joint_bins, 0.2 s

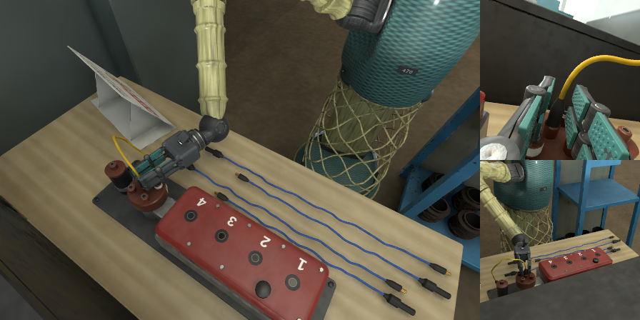R joints 133 52 11 103 -7 60 141, 882 -614 1016, 90 -43 -3, -43 -90 0, 25. Torso joints 601. Camera 1123 -275 1566, -55 -20 -81, -35 94 1

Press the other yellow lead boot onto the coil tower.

129 129 127 130 128 129 127 58 128
